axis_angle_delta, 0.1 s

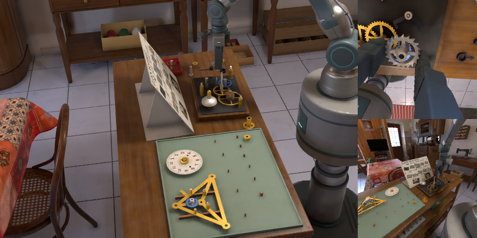R 494 -211 145, 0 1 -100, -6 -100 0, 46. Base. Camera 555 1607 1242, 5 -79 -61, -100 -3 -5

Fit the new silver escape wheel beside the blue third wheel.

position: 0.0 0.0 -0.7; rotation: 0.99 0.04 -0.10 0.1; gripper: 3.6
base: 0.0 0.0 0.0
